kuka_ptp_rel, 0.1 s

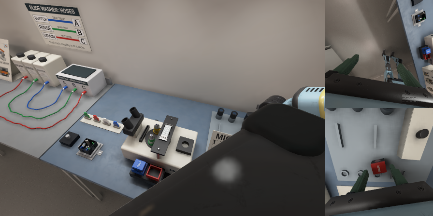R joints 82 102 -110 105 -97 53 42, 218 -588 73, 0 1 -100, -59 -80 0, 60. L joints 113 68 -76 120 107 -109 56, 348 326 406, 0 -1 -100, 0 -100 1, 110. Torso joints 505. Base. Head -32 44. Camera 100 -44 654, 61 -38 -69, -53 -85 0

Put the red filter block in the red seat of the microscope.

R: PTP_REL {A1 -0.03, A2 -0.04, A3 -0.05, A4 -0.04, A5 0.00, A6 -0.08, A7 0.01}
